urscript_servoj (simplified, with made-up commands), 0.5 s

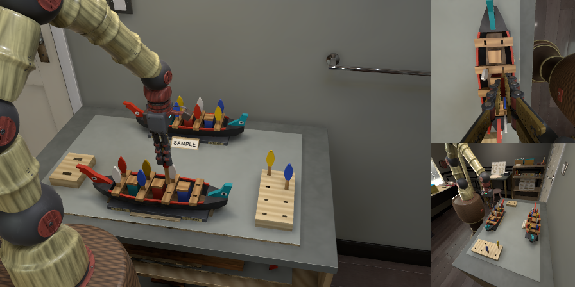R joints 20 -4 36 107 0 42 -108, 447 -149 234, -1 0 -100, -100 2 1, 6. Torso joints 318. Base. Camera -439 -461 966, 79 14 -59, 17 -99 -1
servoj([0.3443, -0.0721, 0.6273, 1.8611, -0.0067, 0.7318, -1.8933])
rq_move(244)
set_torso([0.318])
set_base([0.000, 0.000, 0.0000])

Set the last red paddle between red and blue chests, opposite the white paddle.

servoj([0.3426, -0.0468, 0.6587, 1.8663, 0.0015, 0.6706, -1.8972])
rq_move(255)
set_base([0.000, 0.000, 0.0001])
